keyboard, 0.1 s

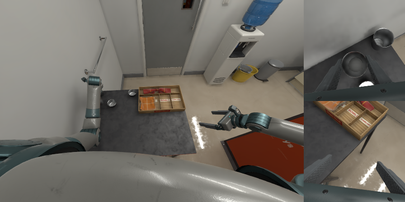R 380 644 272, -34 84 43, 79 0 62, 126. L -473 711 485, -41 90 13, 29 0 96, 64. Base. Head 7 57. Camera 1625, 0 84 54, 100 0 0

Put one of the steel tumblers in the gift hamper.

L> d10 r4 e1 x7
